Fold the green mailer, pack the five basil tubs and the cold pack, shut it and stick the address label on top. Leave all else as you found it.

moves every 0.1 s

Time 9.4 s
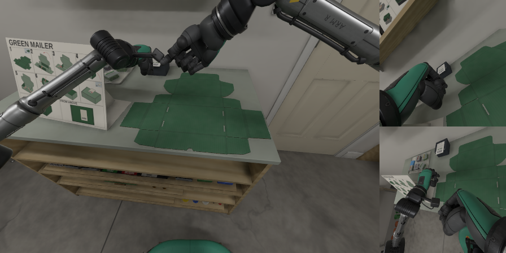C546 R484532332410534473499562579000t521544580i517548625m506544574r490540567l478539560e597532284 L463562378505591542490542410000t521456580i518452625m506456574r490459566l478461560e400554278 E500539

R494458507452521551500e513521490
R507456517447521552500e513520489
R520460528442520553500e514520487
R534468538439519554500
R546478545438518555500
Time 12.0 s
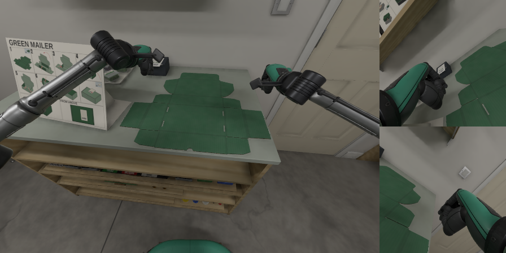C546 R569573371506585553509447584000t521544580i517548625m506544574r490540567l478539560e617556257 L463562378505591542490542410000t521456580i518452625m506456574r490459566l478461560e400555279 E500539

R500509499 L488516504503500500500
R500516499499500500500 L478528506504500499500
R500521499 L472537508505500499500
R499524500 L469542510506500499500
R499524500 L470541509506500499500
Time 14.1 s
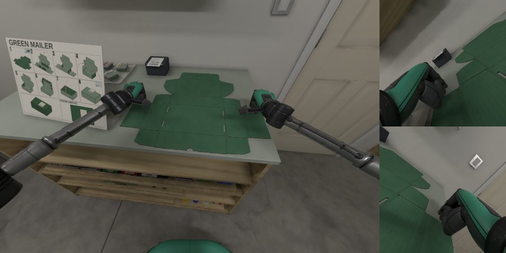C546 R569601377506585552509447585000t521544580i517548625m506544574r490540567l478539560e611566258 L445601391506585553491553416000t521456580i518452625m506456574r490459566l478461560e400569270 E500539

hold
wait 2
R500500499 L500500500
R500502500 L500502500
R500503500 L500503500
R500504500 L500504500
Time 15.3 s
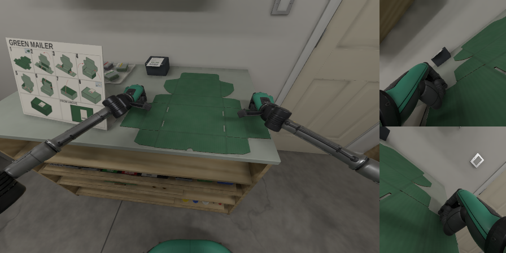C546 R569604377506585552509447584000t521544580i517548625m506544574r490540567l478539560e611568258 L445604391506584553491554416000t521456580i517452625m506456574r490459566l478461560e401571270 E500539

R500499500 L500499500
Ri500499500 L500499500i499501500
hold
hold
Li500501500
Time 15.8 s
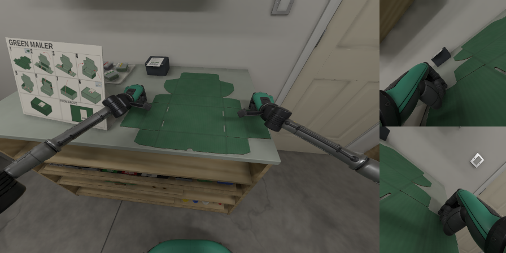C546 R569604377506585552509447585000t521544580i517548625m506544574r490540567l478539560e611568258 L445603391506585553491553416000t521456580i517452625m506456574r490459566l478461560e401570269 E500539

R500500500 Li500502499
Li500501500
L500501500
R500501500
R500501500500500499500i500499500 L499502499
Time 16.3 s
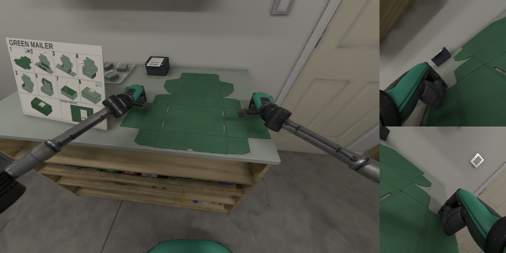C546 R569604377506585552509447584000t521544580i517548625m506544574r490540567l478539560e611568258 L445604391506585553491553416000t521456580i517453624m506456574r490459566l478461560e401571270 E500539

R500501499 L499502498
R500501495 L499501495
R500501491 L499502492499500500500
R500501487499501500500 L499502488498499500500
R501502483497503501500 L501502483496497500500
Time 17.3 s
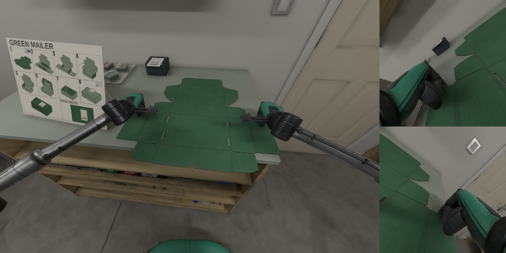C546 R573604356510592537525461589000t521544580i517548625m506544574r490540567l478539560e617564251 L448604370499592539505538408000t521456580i517450625m506456574r490459566l478461560e396572263 E500539

R507500465490509502500 L507500464489491500500
R506500468491508502500 L506500468491492500500i500504499
R505499474493506502500 L506500474493494500500
R503499483 L504500482i500503499
R502500490 L502500490
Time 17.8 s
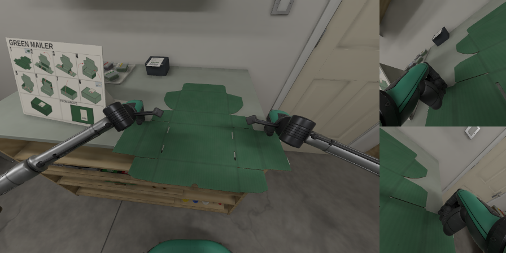C546 R575604343510596526535472589000t521544580i517547624m506544574r490540567l478539560e621559245 L451604356496596528515528405000t521456580i517452625m506456574r490459566l478461560e394572260 E500539

L501500496
hold
hold
R498497501i500501500 L498497501
R496493502 L496492503499500500500
R495481501 L495480502i500499500
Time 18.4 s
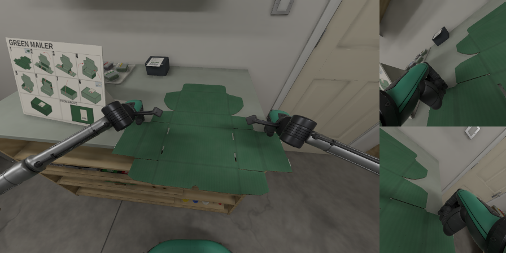C546 R574603342510596526535472590000t521544580i518546624m506544574r490540567l478539560e621559245 L450602356496596527515527405000t521456580i517454624m506456574r490459566l478461560e394572260 E500539

R495471499499501500500 L495470500
R497469497i500502501 L497468498
R499474497500500500500 L499473497
R500485498 L500485498i500498501
hold
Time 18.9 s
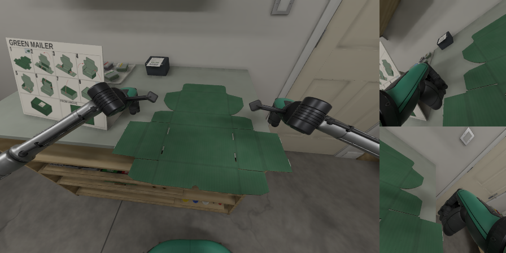C546 R573590341510596525535472590000t521544580i518547624m506544574r490540567l478539560e622556247 L449589355496596527514527405000t521456580i518455624m506456574r490459566l478461560e393568262 E500539

R500499500
hold
Ri499501500 Li499499500
R500500500t507505504i498516504m500500505r500500501
Rt520521508i497551502m499511532r500499515l500499506
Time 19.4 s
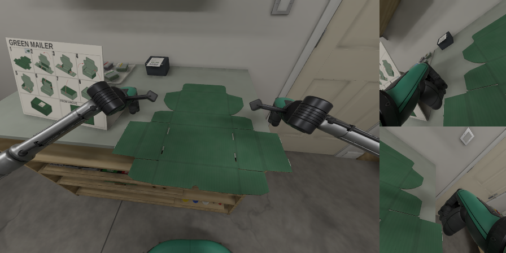C546 R573590341510596525535473590000t523545581i517549625m506544575r490540567l478539560e622556247 L449589355496596527514527405000t521456580i518454624m506456574r490459566l478461560e393568262 E500539

Rt530536506i503578488m497554551r497526547l497506528
Rt528544496i506575473m498597529r493577547l487542544 Li500498501
Rt516542483i507549471m500597494r493598517l480577523
Rt507526484i508520483r496576488l484572501
Rt497513491l496545482
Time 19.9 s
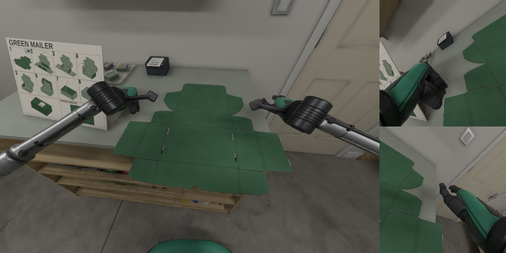C546 R573590341510596525535473590029t560600576i523640601m504648607r483632609l459606598e622556247 L449589355496596527514527405000t521456580i518453624m506456574r490459566l478461560e393568262 E500539

Ri504503496m500506495r500510491l501513491
R500500500500499500500t497501501r500506493l502507493 L501500498500501501500
R502502502500495500500t498500501 L509500492499505501500
R505505504500489500500t499501500i500501499r500503498 L519501483497510501500e497496499
R508509507500482500500l500501499 L531502472495516502500
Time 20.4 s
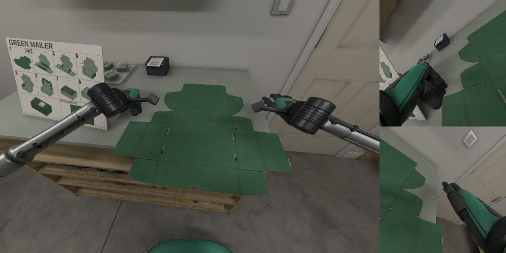C546 R574591342509596526528473592030t555603575i527643597m504654602r483645597l461623585e623554244 L453590352497597525507525404000t521456580i518452624m506456574r490459566l478461560e392567262 E500539

R510512510500477501500r499500500 L539502465493521503500
R510513510500474501500t501500499 L544503461492523503500
R511513511501474501500t500500499r500500499 L545503460492523503500
R511513511501474501500 L545503460492524503500
R511513510501474502500 L545503461492524503500
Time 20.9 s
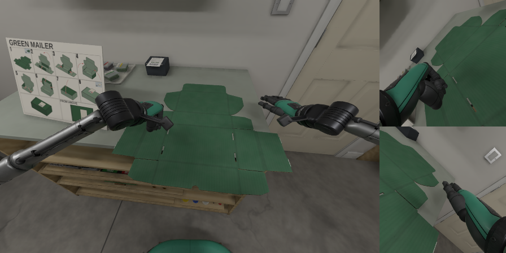C546 R578598348496596527485472595029t555604574i526643597m504654602r482644597l460623585e627546238 L475592331498599514467512406000t521456580i518452625m506456574r490459566l478461560e394568264 E500539

R511511510501476502500 L542503464493522503500
R511509511501478501500t500500501 L538502466493520502500e515503514
R510510511501479501500 L537502467493519502500e516503515
R509510511501478501500 L538503467493519502500
R509511510501477501500 L539503466493520502500
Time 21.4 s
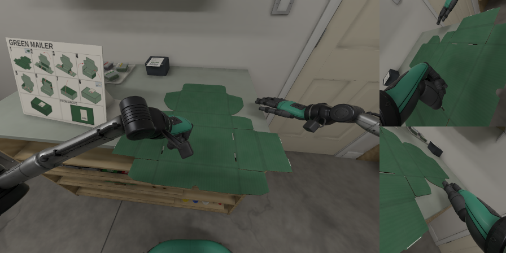C546 R584603353484596524449471581030t556604575i526643597m504654602r483645597l460623585e625550242 L496593313496600502435499424000t521456580i518452625m506456574r490459566l478461560e403571271 E500539

R508512510501477501500t501500500 L539505466493521502500
R506515510501480501500 L535508469494519502500
R502518508501486500500t501500500 L524515479496512502500
R499520505500493500500t497501500 L512521489498506501500
R498515503e494505508 L503521496
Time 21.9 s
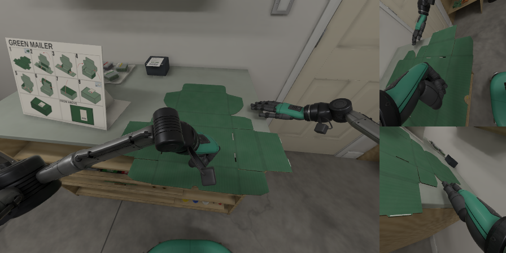C546 R585612358476595520428469562030t556604575i526643597m504654602r483645597l460623585e617561252 L510600299492600495417491445000t521456580i518452625m506456574r490459566l478461560e414575276 E500539

R498509502t499500500 L500518499
R500503501501500499500t501500500 L500515501
R499502500 L500513500
R498500501500500500500 L500511500i499499500
R494500504 L499508500
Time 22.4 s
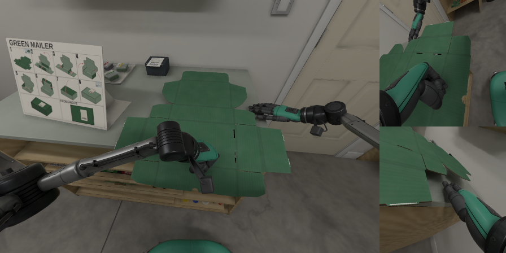C546 R585614359476595520428469562029t556604575i526643597m504654602r483645597l460623585e616562254 L510607299492600495417491445000t521456580i518454624m506456574r490459566l478461560e413578273 E500539

R487500511 Li499498501
R480499518
R475499522 L500501501
R472500524 Li499497501
R472500524t501500500
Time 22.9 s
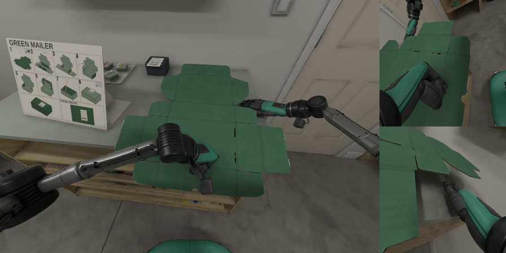C546 R574614368476595520428469562029t556604575i526643597m504654602r483645597l460623585e609564263 L510608300492600495417491445000t521456580i517454624m506456574r490459566l478461560e413578273 E500539

R474499522 L500498500
R480500517501500500500 L500493500i499496501
R486499511t497501500 L500488500
R493498505502500501500 L500484500
R497498501 L500482499
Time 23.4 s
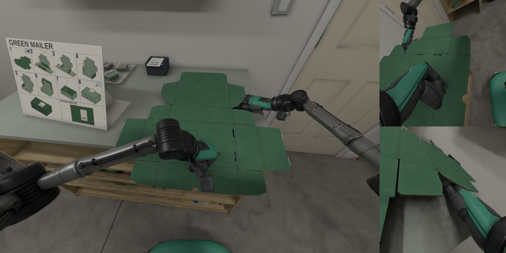C546 R564614375476595520428468561029t555604574i526643597m504654602r483645597l460623585e603566270 L510604299492600495417491445000t521456580i517453624m506456574r490459566l478461560e413577274 E500539

R499498499501501501500t501499500i500500501 L500483499i500498501
R499498499501501501500t502499500 L500488498
L500494499i500499500
Ri500498502
Ri500497502
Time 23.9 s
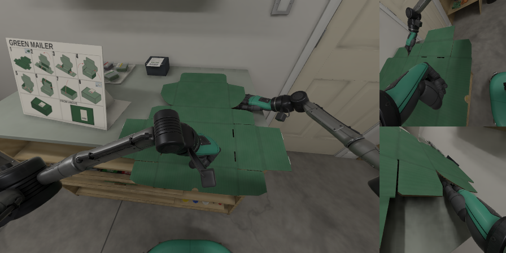C546 R564614375474594522429466561030t556604574i526643598m504654602r483645597l460623585e603566269 L510599299492600495417491445000t521456580i517452624m506456574r490459566l478461560e414575276 E500539

Ri500498501
Ri501502498 L500499500501499499500
Ri501503497 L501499503504496497500
Ri501503496 L501498507508492494500
Ri500502497 L501498511512488491500
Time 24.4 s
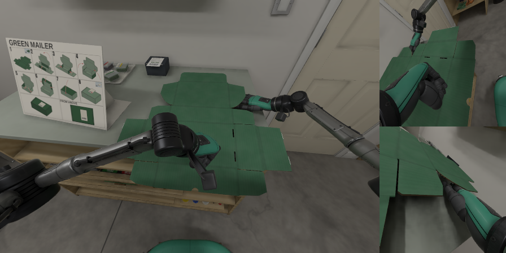C546 R564614375474594522429466561030t556604574i527643597m504654602r483645597l460623585e603566269 L511599301497600501420498440000t521456580i517452624m506456574r490459566l478461560e413576274 E500539

L501498514516485489500
L502498515517483488500
L502497515517483488500
L502497515518483488500e501514484
L503498514518483488500
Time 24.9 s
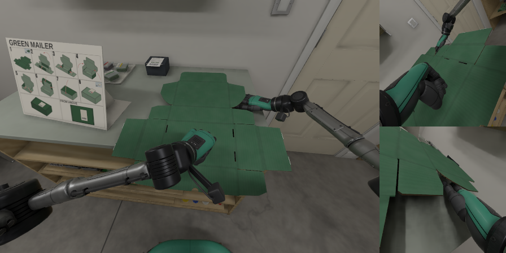C546 R564614375474594522429466561030t556604574i527645595m504654602r483645597l460623585e603566269 L512597310513594531444533424000t521456580i517452624m506456574r490459566l478461560e411583266 E500539

Ri500500501 L504498514518483488500
L504499515517484489500
Ri500499502 L504500514517484489500
Ri499500500 L503504512515486490500
L502511507511490493500
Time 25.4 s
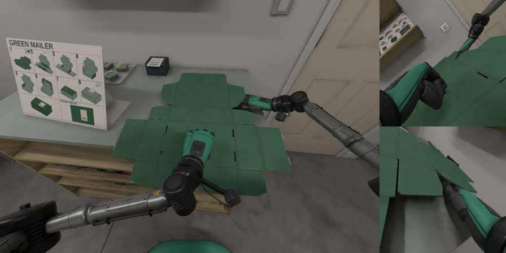C546 R564614375474594522429466561030t556604574i527644597m504654602r483645597l460623585e603566269 L514596319517577561476563426000t521456580i517452624m506456574r490459566l478461560e417592258 E500539

Ri500499500 L501516504507495496500
Ri500500499 L501517502
Ri500499500 L500514501e500501499
Ri501502497 L500509500500499500500e500500501
Ri501502497m500500499 L500505500i499497501
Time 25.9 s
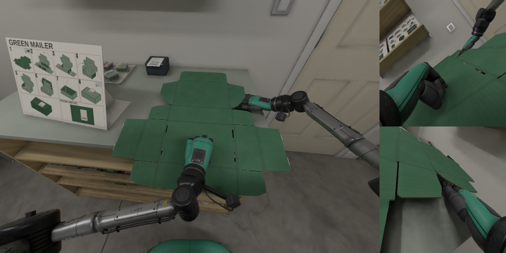C546 R564614375475594522428466561028t556604574i526641601m504653602r483645597l460623585e603566269 L515603320517573566482569430000t521456580i517451624m506456574r490459566l478461560e418594255 E500539

Ri501503496 L500504500i499497501
Ri500503495
Ri500503494m500500499
Ri500504494m500500499 Li500501500
Ri501502495m500500499 L500502500i500502500
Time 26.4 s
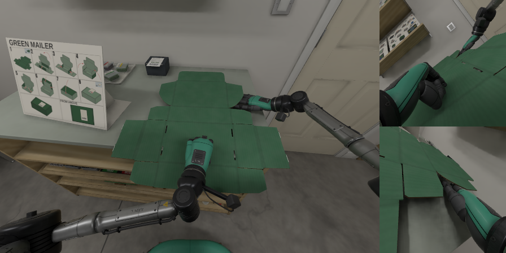C546 R564614375475594522428466561027t556604574i527643597m504649607r483645597l460623585e603566269 L515604320517573567482569430000t521456580i516447626m506456574r490459566l478461560e418594255 E500539

Ri500501497m500504495 L500505500
Ri500500498 L500508500i501505498
L500511500
Ri500501499 L500512501i501508497
L500513501i502510497
